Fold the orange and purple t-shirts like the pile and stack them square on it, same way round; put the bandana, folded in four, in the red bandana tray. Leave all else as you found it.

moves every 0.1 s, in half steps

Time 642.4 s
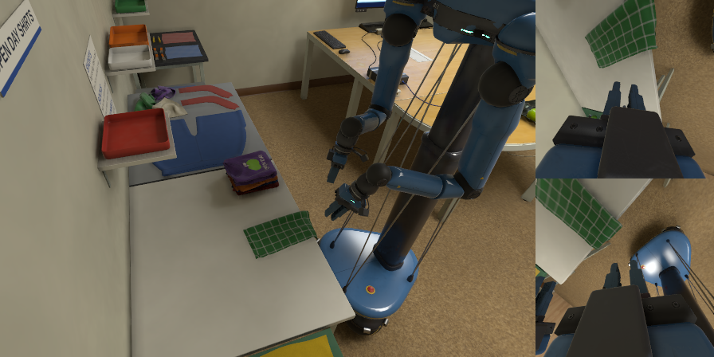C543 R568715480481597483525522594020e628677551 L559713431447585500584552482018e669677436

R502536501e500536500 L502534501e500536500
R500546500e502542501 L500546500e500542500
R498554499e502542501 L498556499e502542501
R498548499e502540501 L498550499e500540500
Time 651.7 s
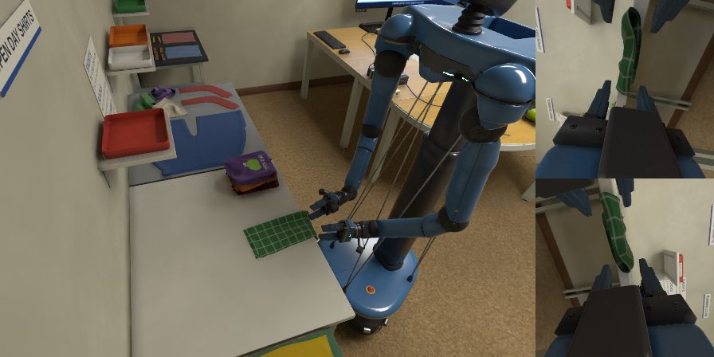C543 R552758473417498444502400501050e628705558 L560760449401494485494600499048e665707426

R479500488 L472498500
R481500489 L475498500
R483498490 L478498499
R485498489 L480498498
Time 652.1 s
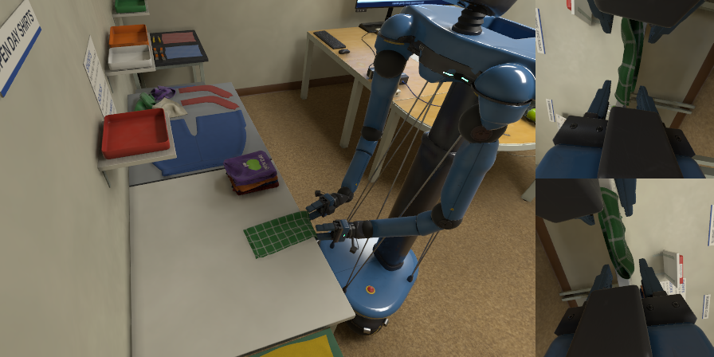C543 R548758470417497444503400502050e627706554 L554760449401493485493600499048e662707430

R489498491 L484496500
R491496495 L490494501
R495492497 L497492501
R500490500 L502490501
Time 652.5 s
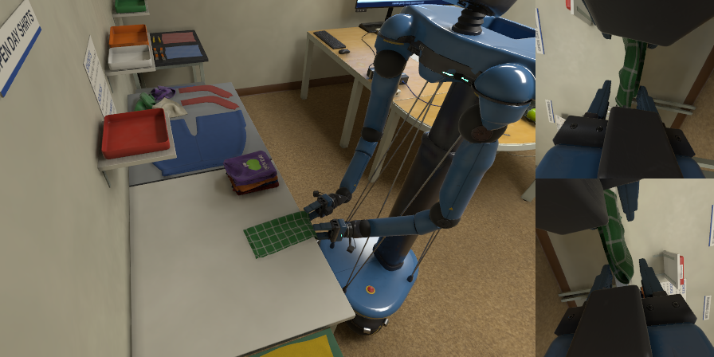C543 R546757469417497444503400501050e627706553 L552758449401493485493600499048e661708430

R502490501 L504490500
R503490502 L506490501
R503492502 L506490501
R503494502 L508492502
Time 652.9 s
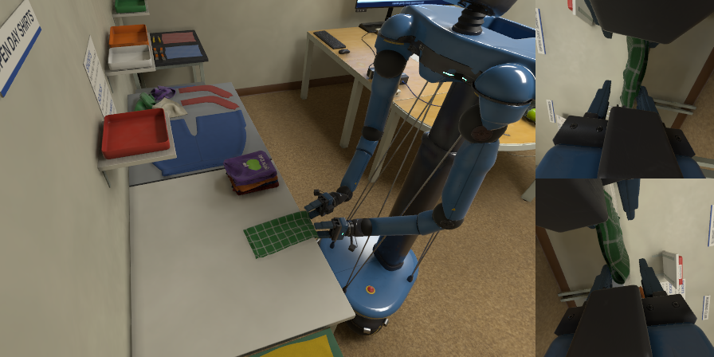C543 R546755469417497444502400501050e628706555 L553756449401493485493600499048e663707429

R503492502 L508490502
R503492502 L506490501
R502492501 L504490500
R502492501 L504490500
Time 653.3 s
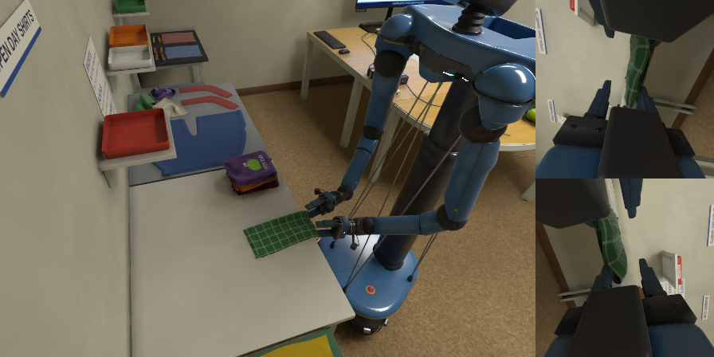C543 R547753470417497444502400501050e628706556 L554754449401493485493600499048e665707427

R502492501 L503488502
R502492501 L503490502
R500494500 L500492500
R497496498 L496494500
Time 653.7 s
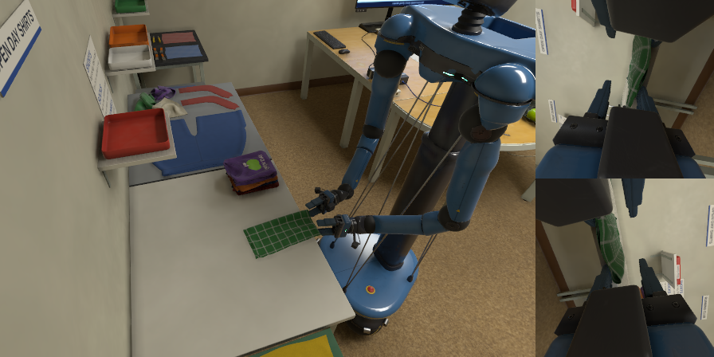C543 R547752470417497444502400501050e629705557 L555752449401493485493600499048e667706426

R495498497 L494498499
L494498499
R498500499
hold
